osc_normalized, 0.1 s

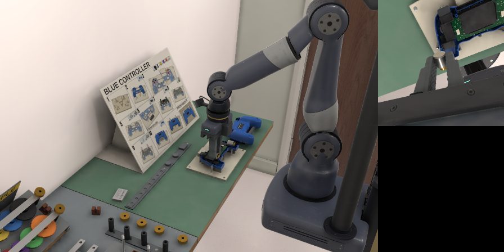R 348 100 85, 0 0 -100, -13 -99 0, 18. Base. Camera -60 1180 858, 36 -78 -51, -90 -44 4

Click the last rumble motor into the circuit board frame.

[-0.013, -0.027, 0.000, -0.002, -0.001, 0.046, 0.84, 0.000, 0.000, 0.000]
